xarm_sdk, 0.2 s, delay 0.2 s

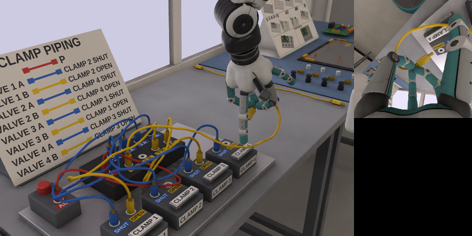R 403 67 157, -3 -41 -91, 100 -8 1, 2, tips 0 -8 134, 101 -33 139, 5 8 133, -7 7 134, -100 -33 139. Base. Camera -2 843 558, 57 -69 -45, -77 -64 -1
arm.set_servo_cartesian([403.3, 66.6, 156.8, 179.7, 24.4, 85.4])
arm.set_gripper_position(11)
arm.move_thumb(0.0, -8.2, 133.8)
arm.move_index(100.6, -32.8, 138.8)
arm.move_middle(4.9, 7.8, 132.9)
arm.move_ring(-6.9, 6.7, 133.8)
arm.move_little(-100.4, -32.7, 138.8)
base.move(0.0, 0.0, 0.0)

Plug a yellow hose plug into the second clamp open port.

arm.set_servo_cartesian([412.5, 90.7, 218.5, 180.0, 26.8, 60.3])
arm.set_gripper_position(0)
arm.move_thumb(0.0, -1.2, 127.8)
arm.move_index(96.4, -30.8, 141.9)
arm.move_middle(1.9, 1.8, 127.9)
arm.move_ring(-0.9, 0.7, 127.7)
arm.move_little(-95.4, -30.7, 141.7)
